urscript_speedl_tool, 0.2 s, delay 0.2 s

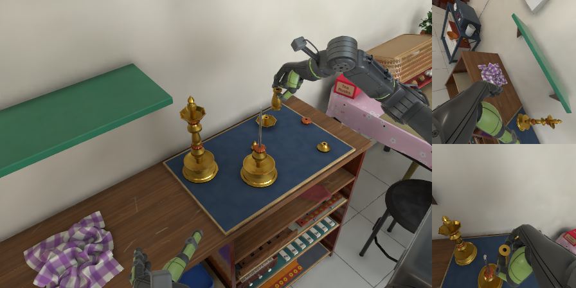R 136 531 791, -52 85 -10, -16 2 99, 8, tips 19 30 107, 18 61 108, 7 45 63, -10 42 56, -22 42 51. L -116 509 313, 6 24 97, 91 -41 4, 96, tips 15 12 123, 21 -106 124, 4 -106 125, -13 -107 122, -28 -104 102. Base. Camera 841, -4 66 75, 100 6 0

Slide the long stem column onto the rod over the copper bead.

speedl(in_tool([0.004, 0.001, -0.005, 0.00, 0.00, 0.00]), a=5) # right
rq_move(255) # right
set_thumb([0.000, 0.000, 0.000]) # right
set_index([0.000, 0.000, 0.000]) # right
set_middle([0.000, 0.000, 0.000]) # right
set_ring([0.000, 0.000, 0.000]) # right
set_little([0.000, 0.000, 0.000]) # right
speedl(in_tool([0.000, 0.000, 0.000, 0.00, 0.00, 0.00]), a=5) # left
rq_move(0) # left
set_thumb([0.000, 0.000, 0.000]) # left
set_index([0.000, 0.000, 0.000]) # left
set_middle([0.000, 0.000, 0.000]) # left
set_ring([0.000, 0.000, 0.000]) # left
set_little([0.000, 0.000, 0.000]) # left
set_base([0.000, 0.000, 0.00])
